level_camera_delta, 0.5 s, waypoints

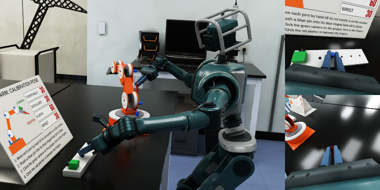R -9 417 1969, -64 58 -50, -62 -1 79, 11. L -190 502 1164, -76 57 32, 40 1 92, 12. Base. Camera 546, 1 24 97, 100 -4 0

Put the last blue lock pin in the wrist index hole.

R500500500500500500490 L491399603482535503488
